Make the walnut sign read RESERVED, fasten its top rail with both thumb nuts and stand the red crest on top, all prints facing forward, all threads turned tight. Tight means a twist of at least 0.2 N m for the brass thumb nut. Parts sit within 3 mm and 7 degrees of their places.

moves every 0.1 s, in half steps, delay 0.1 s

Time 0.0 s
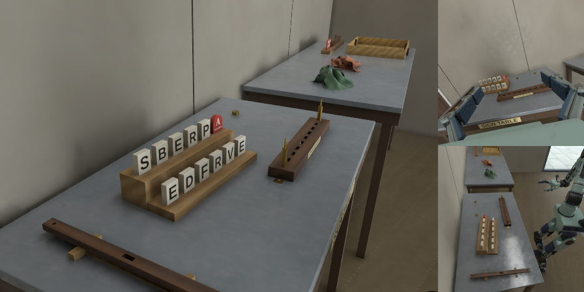C525 R644546481408506539540504592138e691459428

hold
B502498501
B508494504
B516488509
B523482514
B530477518
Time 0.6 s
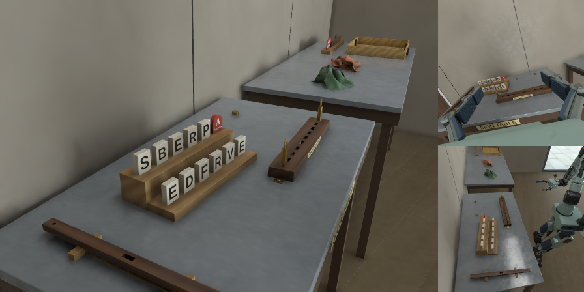C525 R641546487408506538538503592138e690459433

B535473520
B539469522
B542467524
B544467525
B545467526
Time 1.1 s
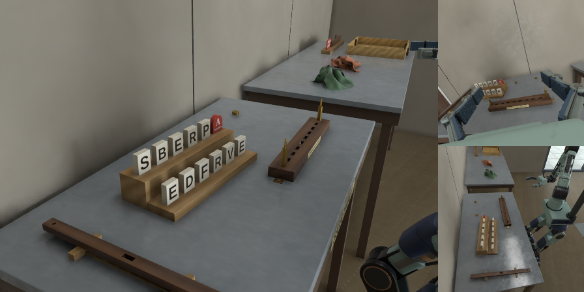C525 R627546512405506530530504595138e680459460

B543467525
B540469524
B535473521
B530477517
B524481514
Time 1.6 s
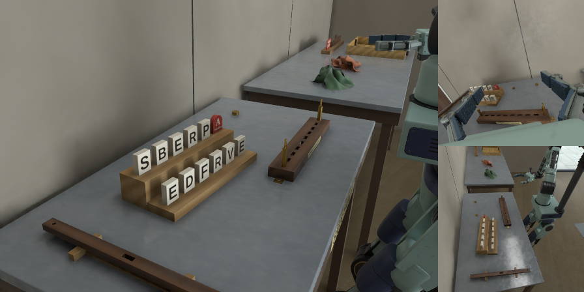C525 R608546536402507521521504598138e666459491

B517486510
B510492506
hold
hold
hold
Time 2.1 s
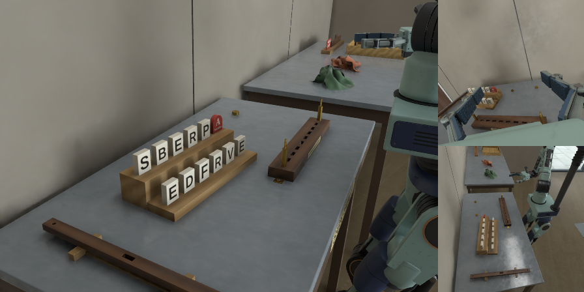C525 R603546543402507518519504598138e661459501

hold
hold
hold
R476512506499492496460
R448524515496482490460
R426532520495476486460
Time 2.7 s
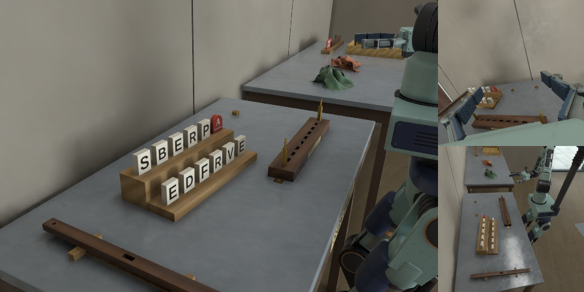C525 R601546543402508517517504599136e660459502

R414534516494474484460
R408534512495472483460
R405532509498474483460
R405526503499476482460
R402524498501476483467
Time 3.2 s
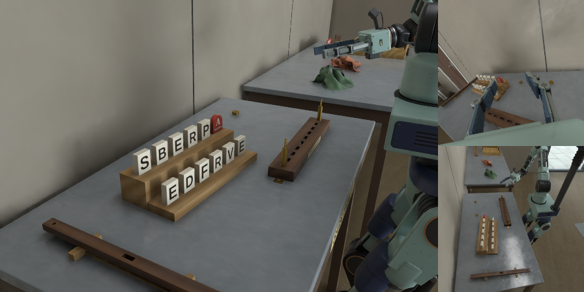C525 R577555547403522490492508599069e648462514

R400522492502476485500e447506525
R400522486502478485500
R403518481502480485500
R403516478503480486500
R405516474503480489500
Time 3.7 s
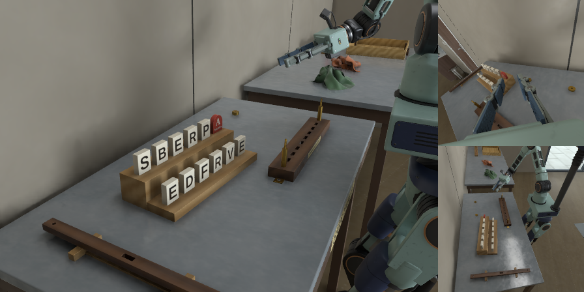C525 R550561544412536469470510595036e631463521

R406516467505482490500
R405514459506482489500
R405512457507482490500
R410512453506482492500
R414514451506484492500
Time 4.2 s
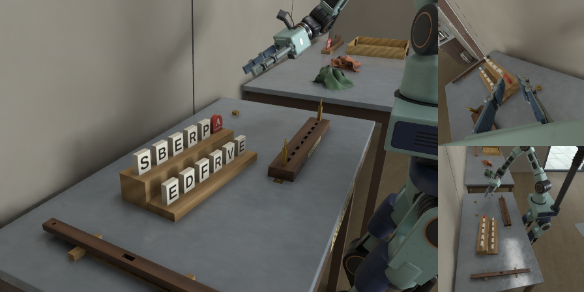C525 R523566534424546455454510588036e613465524

R416514444507486493500
R419512439507486493500
R422512436506484495500
R425512436507486496500
R428512433507486496500e450510487
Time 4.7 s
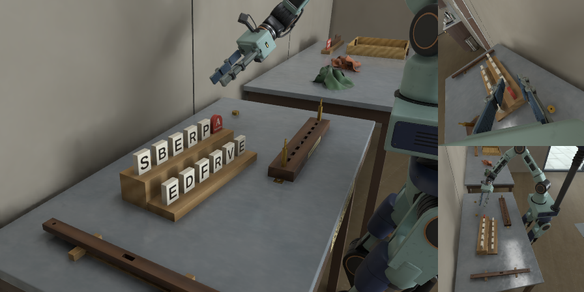C525 R500569517435554446440509580036e596468522

R432512427507486496500
R434514422506488497500
R437514423507488499500
R441514418507488499500
R444512416507488499500
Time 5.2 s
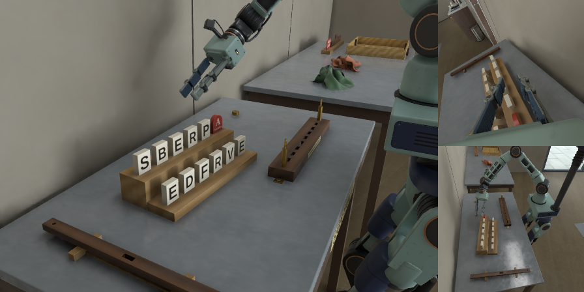C525 R481573497445559441430506572036e580471517

R447512413507488499500
R451514415506488500500
R455516411506488500500
R458516411506490500500
R462514412504490502500
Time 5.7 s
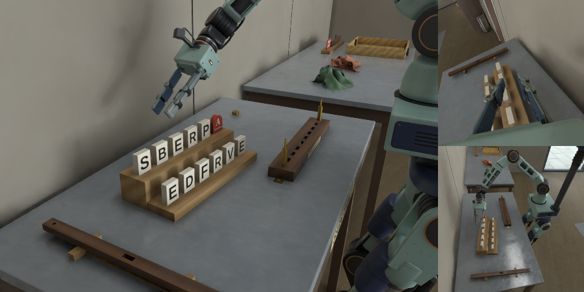C525 R467577473453563439422503563036e566475508

R471514421503492500500
R477512434503492500500
R483510440504492502500
R485510451
R489508461501496501500
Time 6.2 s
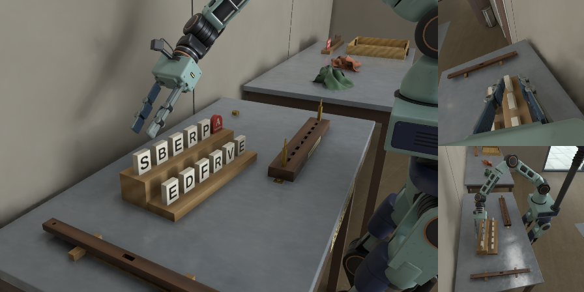C525 R459581452458566437417501556036e556478499

R494504479
R499502493
hold
hold
hold
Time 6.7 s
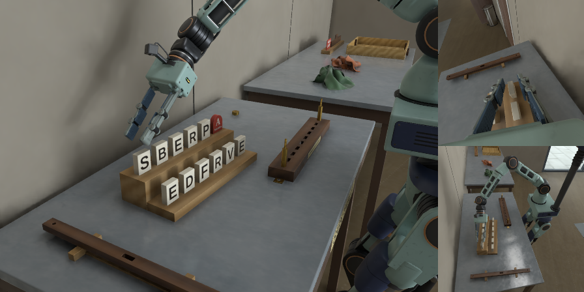C525 R458582446459566437416500554036e554479497

hold
hold
R502516493500500500494
R505532485
R505538485
R503536494
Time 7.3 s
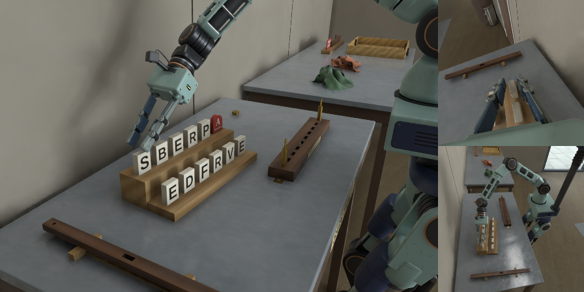C525 R458587444459566437416500554030e553481498

R501532499
R500526500
R500514500
hold
hold
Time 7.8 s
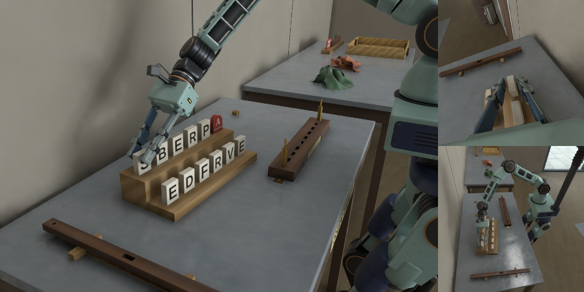C525 R459593444459566437416500554030e550487500

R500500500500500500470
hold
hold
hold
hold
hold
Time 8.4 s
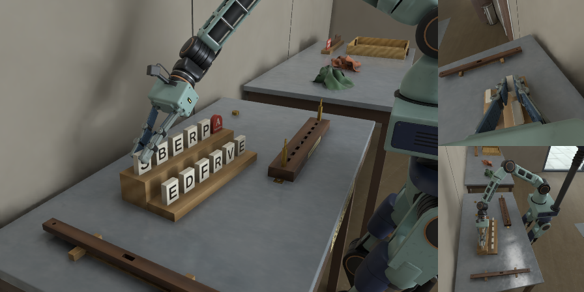C525 R459593444459566437416500555015e550487500

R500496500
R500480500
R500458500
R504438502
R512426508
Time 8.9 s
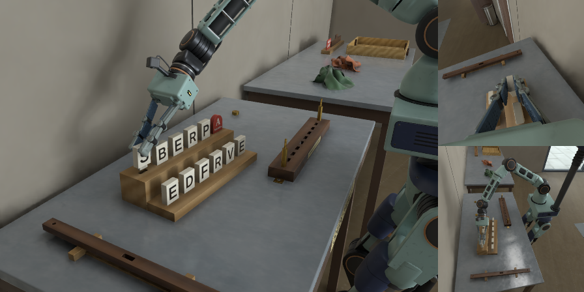C525 R459587444459566437416500555016e552483499

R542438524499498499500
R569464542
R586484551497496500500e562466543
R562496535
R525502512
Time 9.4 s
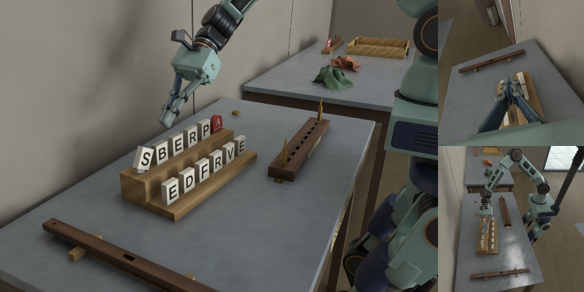C525 R474575453459565436416500554000e565470502

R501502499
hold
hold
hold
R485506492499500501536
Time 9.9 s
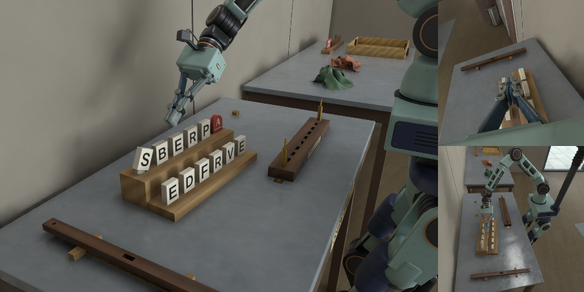C525 R475575454460565436415500553000e567469503

R467514485496502504500
R456520478491502505500
R454520480490502507500
R458522481491502505500
R464522484494502505500
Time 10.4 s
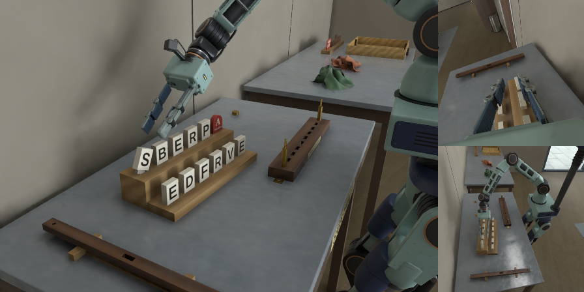C525 R465580449457559432416500554036e561478506

R474524486496502504500
R483524491
R492514497
hold
hold
